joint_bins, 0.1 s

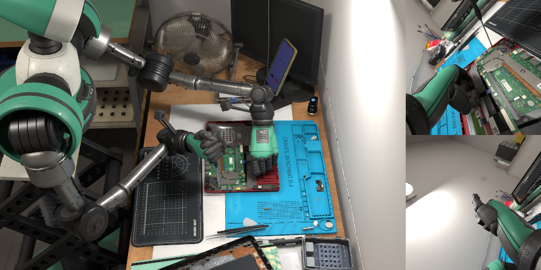R joints 14 6 -50 98 74 85 2, 482 -68 217, 92 6 39, -1 -99 16, 0, tips 54 100 77, 23 46 56, 5 44 53, -12 42 46, -29 41 43. L joints 53 4 -34 57 60 -81 -68, 555 -10 10, 0 1 -100, 6 100 1, 1, tips 18 -35 106, 18 -59 108, 7 -43 74, -10 -40 65, -21 -39 59. Torso joints 225. Base. Camera 439 -1183 1246, -2 73 -68, 100 -3 -6

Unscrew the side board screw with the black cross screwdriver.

126 134 127 134 131 121 131 0 128 128 128 128 128 128 128 128 128 128 128 129 128 127 129 128 128 128 128 128 128 128 9 128 128 128 128 128 128 128 128 128 128 128 128 128 128 128 128 128 128 128
